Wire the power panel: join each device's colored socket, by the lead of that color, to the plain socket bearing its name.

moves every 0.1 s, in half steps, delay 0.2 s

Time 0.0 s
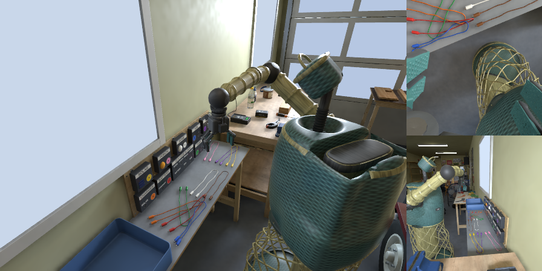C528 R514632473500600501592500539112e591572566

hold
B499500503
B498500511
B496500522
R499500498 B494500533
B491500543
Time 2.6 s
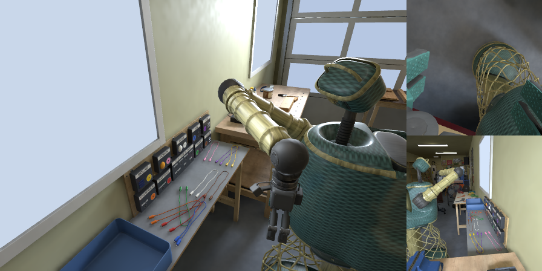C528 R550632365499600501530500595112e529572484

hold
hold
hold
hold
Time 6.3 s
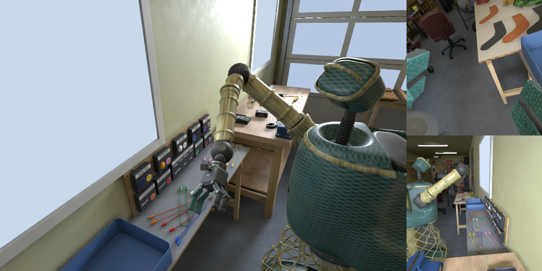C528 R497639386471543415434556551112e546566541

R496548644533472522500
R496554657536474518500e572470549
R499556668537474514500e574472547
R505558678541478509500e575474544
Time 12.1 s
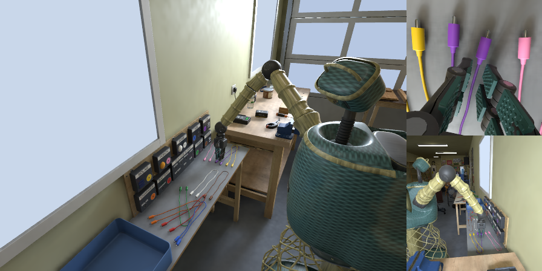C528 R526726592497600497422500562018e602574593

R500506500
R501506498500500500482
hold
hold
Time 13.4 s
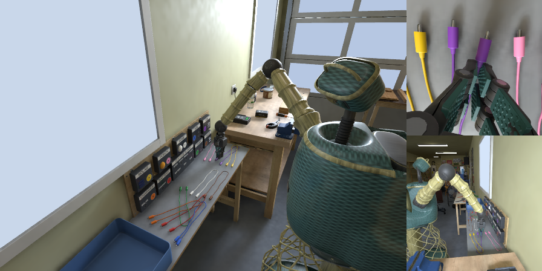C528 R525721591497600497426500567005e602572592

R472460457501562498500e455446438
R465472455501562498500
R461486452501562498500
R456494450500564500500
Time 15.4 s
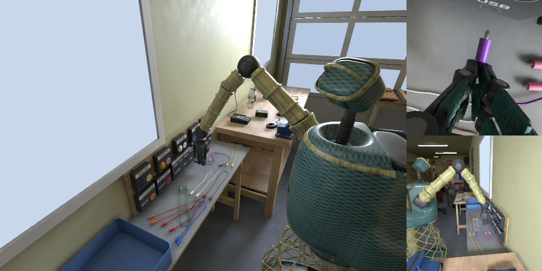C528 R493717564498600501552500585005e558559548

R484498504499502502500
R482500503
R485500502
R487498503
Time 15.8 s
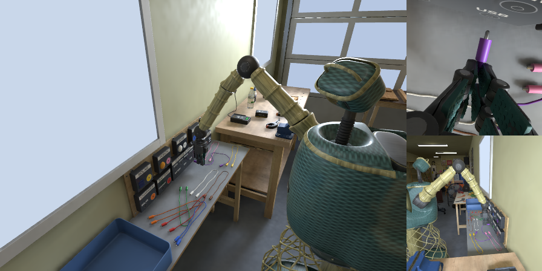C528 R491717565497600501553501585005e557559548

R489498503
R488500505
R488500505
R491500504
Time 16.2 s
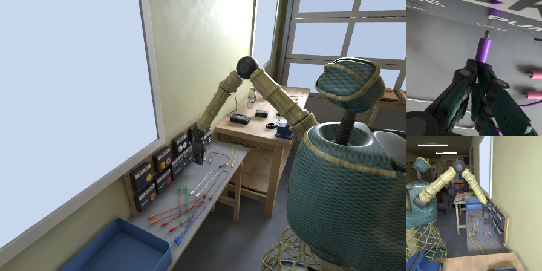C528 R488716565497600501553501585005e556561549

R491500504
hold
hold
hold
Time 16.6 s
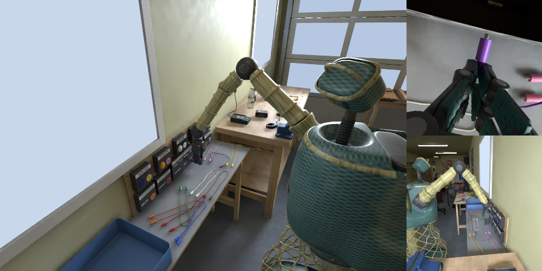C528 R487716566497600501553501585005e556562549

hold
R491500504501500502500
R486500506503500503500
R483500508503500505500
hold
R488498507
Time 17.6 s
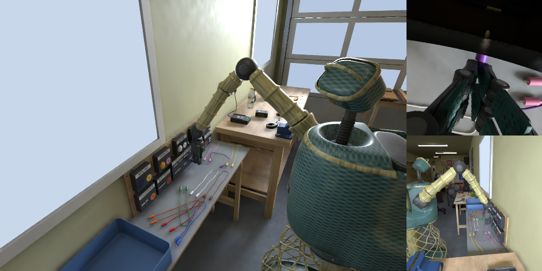C528 R486717567497600501553501585005e555562549

hold
hold
R493498502501500502500
R502498499500502500500
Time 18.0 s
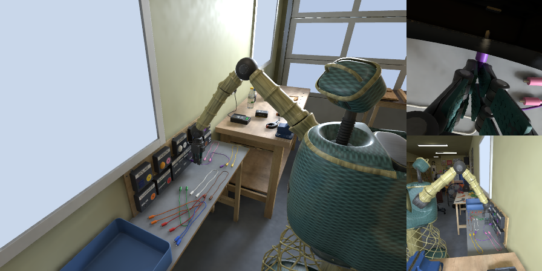C528 R486717567496600502553501585005e555562549

R503498497
R503498497501500498500
hold
hold
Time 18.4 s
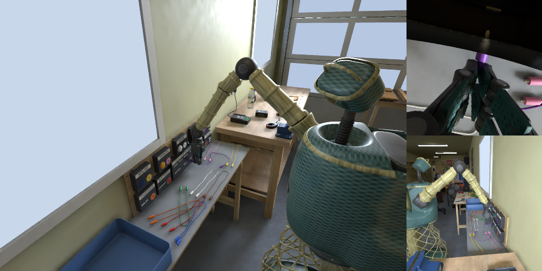C528 R485717566496600502554500584005e555561549

R501498498500500500510
R500498500
hold
hold
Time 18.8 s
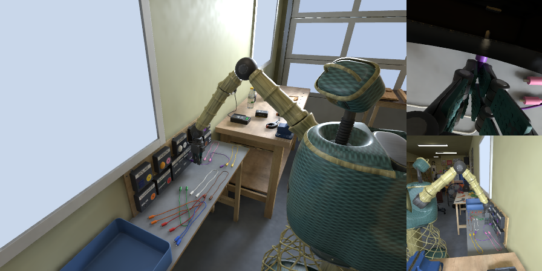C528 R485717566497600502553500585010e555562548

hold
hold
hold
R507490496
R517480490500496500500
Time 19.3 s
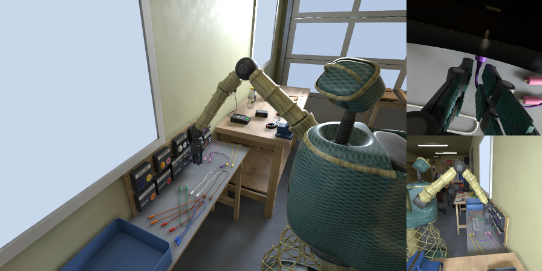C528 R486716567497600502553500585016e555562548

R539474488500482500500
R559474487500464500540
R569480492500450500500
R569490498500440500500
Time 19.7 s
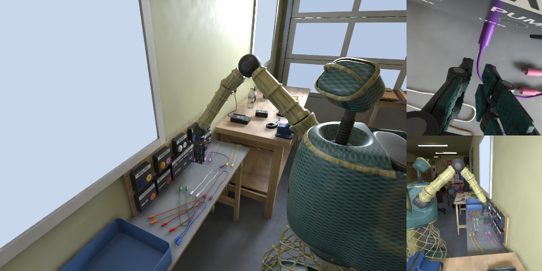C528 R491712565497600502545500589016e559558548

R564498501498434499500
R559500504498434499500e564502563
R554500507500436500500e562504561
R550502506500434500500e559508558
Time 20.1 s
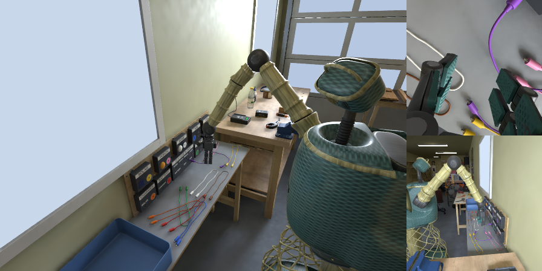C528 R506711564496600500502500600056e572553557

R548502505500434500500
R548504505500436500500
R548508501500444500500
R540514497500452500500
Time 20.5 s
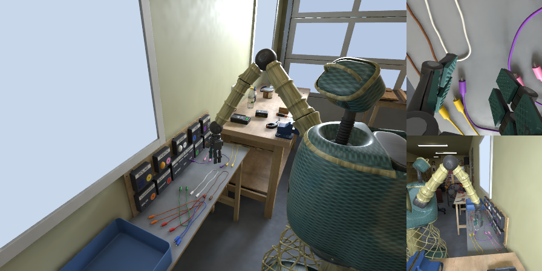C528 R517711566496600498454500589056e585554569

R526520495500470500500
R512522495500488500500
R503516497
hold
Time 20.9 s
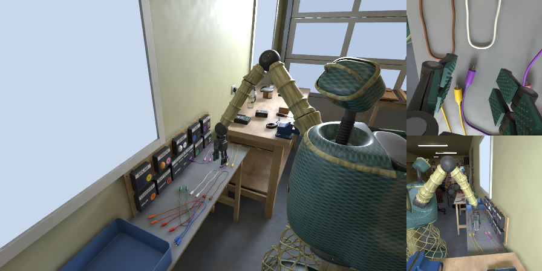C528 R524715565497600497430500572056e592557576

hold
hold
hold
R498516499500502500468
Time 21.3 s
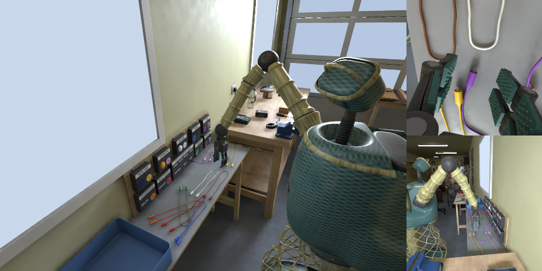C528 R524716565497600497430500572056e590558576

R498532499
R498540499499504498500e471526507
R500538500498504499500e474524505
R502530501e477518502
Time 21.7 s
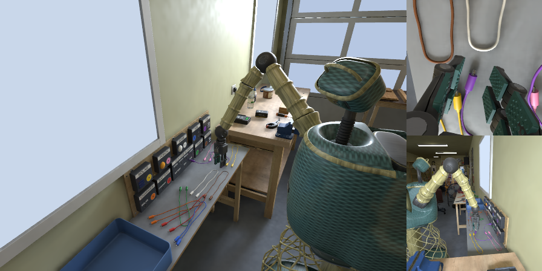C528 R524721565497600497431500572026e587560576

R501522498e482512499
R499516498e486510498
R498512499e488508497
Re494504498
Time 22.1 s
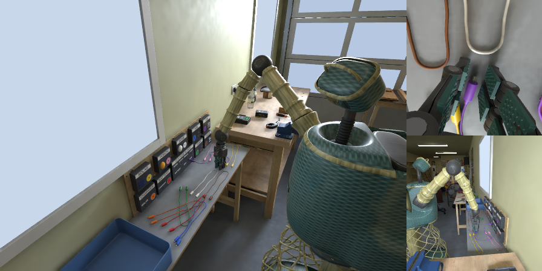C528 R524727565497600496432501573024e582564577

R501506498500500500500
R501506498500500500476
hold
hold
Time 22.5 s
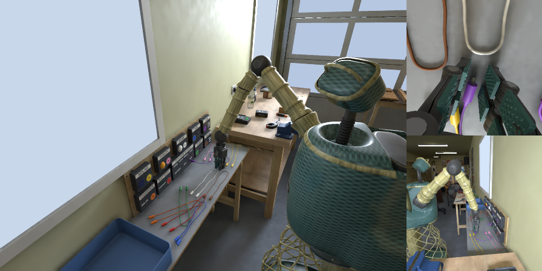C528 R524727565497600498432500574023e580564575

hold
hold
hold
R501494498e515504514
R501482498
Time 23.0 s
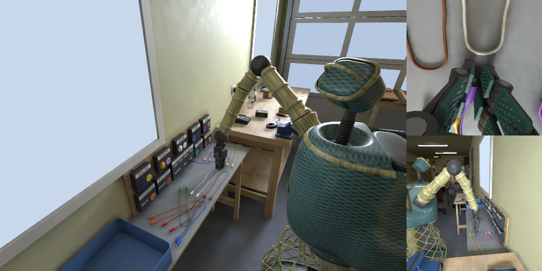C528 R523728565497600498432500573012e580564575

R500458500500504500500
R499442504500508500500
R485460523500516500500
R472494540500524500500
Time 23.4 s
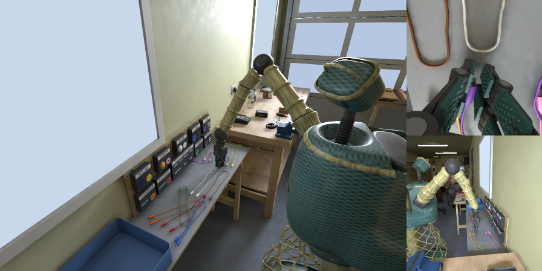C528 R523722566497600497434500575012e584562576

R464528542501524498500
R467544528501518498500
R480538511
R494524500501502502514
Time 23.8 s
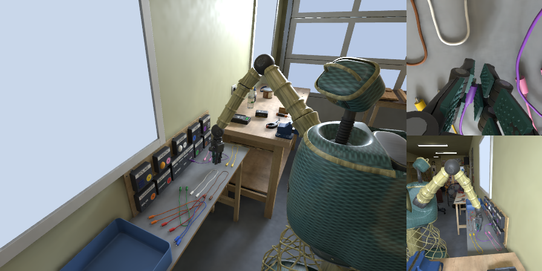C528 R518722573498600497446501584012e586563578

hold
hold
R500500500
R500500500
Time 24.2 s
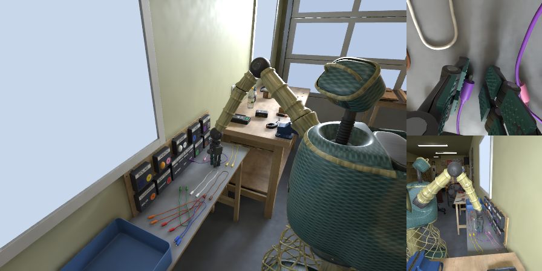C528 R516727574497600498448500585026e580567578

hold
hold
R500490500500500500530
R500476500
R504456501e534478503
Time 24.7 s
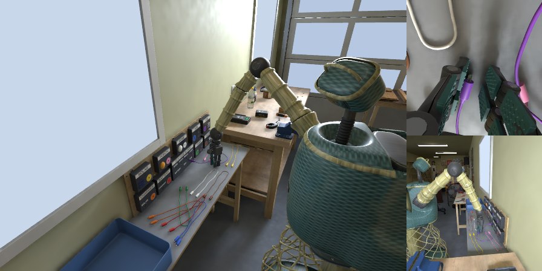C528 R516727574497600498448500585026e580567578

R510444503500502500500e549470503
R534446513e562468507
R555460526500502500500e570472511
R560480529500502500500e559482512
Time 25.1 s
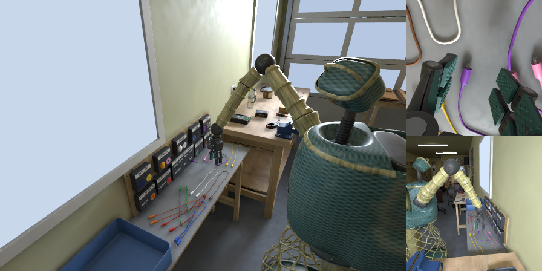C528 R518717575496600498448500586056e587562578

R549498524501502498500e539492511
R527512514501502498500
R510516503
R502512499
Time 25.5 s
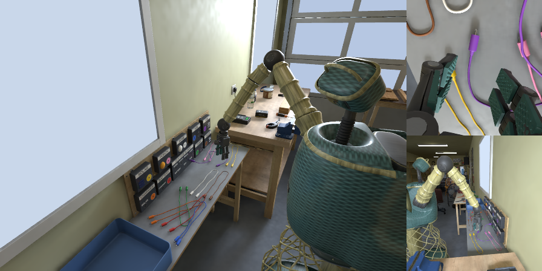C528 R529714580496600498450500586056e599558580

hold
hold
hold
hold
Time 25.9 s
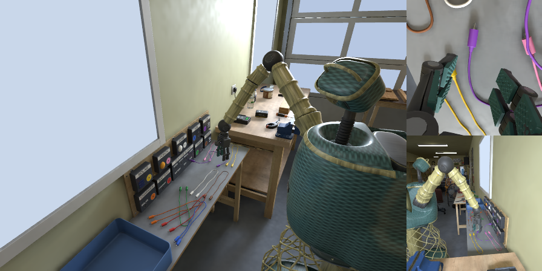C528 R530716580497600498450500587056e598559581

hold
hold
hold
R499508496500494500460
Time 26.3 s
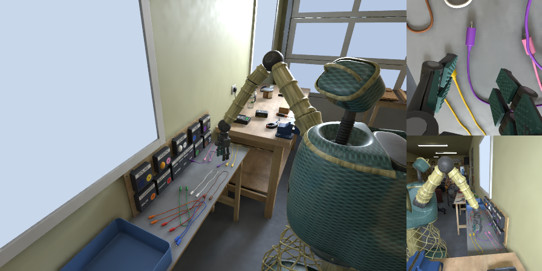C528 R530716580497600498450500587056e598559581

R499516489500490500460
R499522487500488500462
R499524487500488500500
R501530488500488500500
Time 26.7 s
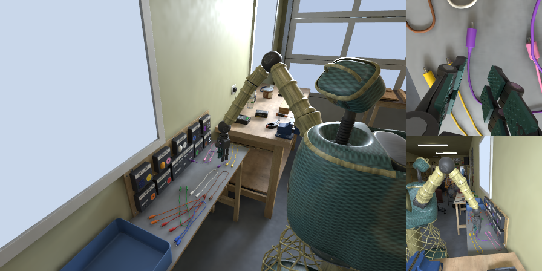C528 R530719579497600498446500584019e597560581

R499530489500490500500
R498526491500494500500
R499520496
R501514498
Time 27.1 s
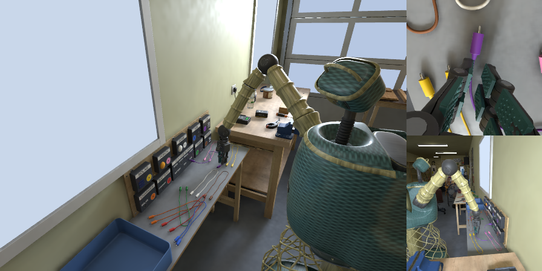C528 R529725577497600498439500579015e592563582

R502518499499500502486
hold
hold
hold
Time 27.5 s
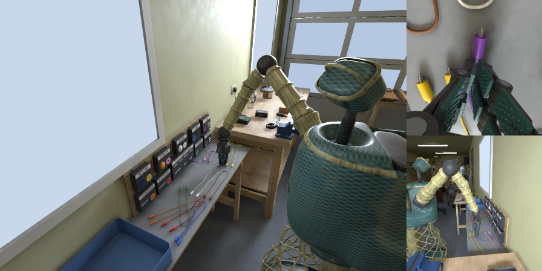C528 R530727577497600497439500579002e590565582

hold
hold
R498508499
R499500502
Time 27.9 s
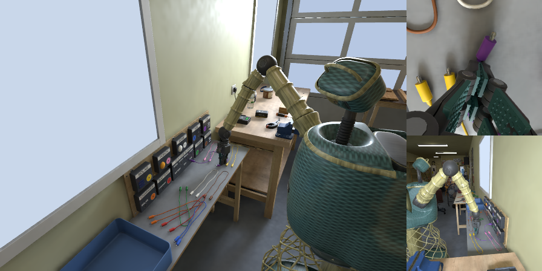C528 R530727577496600497439500579000e590565582

R503486505
R514464516
R529434531e585472515
R544412545
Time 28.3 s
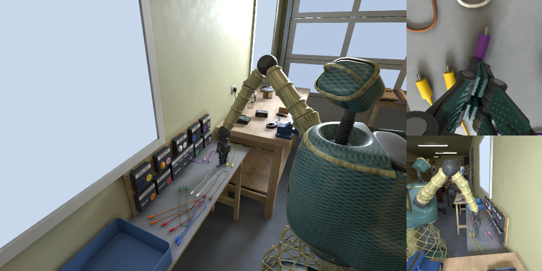C528 R530725578497600497439500579000e591564582

R553404556e623460507
R555402565e611452487
R558400570
R559400570
